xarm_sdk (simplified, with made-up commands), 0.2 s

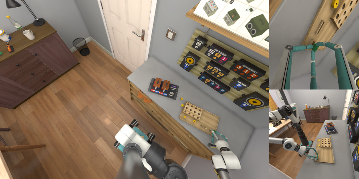R 508 -479 44, 67 14 -73, 73 10 68, 19, tips 0 -11 196, 18 5 198, -17 5 198. Base. Camera 47 26 1045, 31 26 -91, 63 -77 -1
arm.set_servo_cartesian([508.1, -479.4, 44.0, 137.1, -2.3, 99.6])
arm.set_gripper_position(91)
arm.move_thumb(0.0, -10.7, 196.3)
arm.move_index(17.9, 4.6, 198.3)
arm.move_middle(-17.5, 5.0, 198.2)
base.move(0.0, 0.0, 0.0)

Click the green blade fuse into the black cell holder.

arm.set_servo_cartesian([506.0, -477.2, 36.9, 134.4, -2.3, 100.5])
arm.set_gripper_position(21)
arm.move_thumb(0.0, -10.9, 196.2)
arm.move_index(4.1, 2.0, 194.4)
arm.move_middle(-4.6, 3.1, 194.2)
base.move(0.0, -0.1, 0.0)
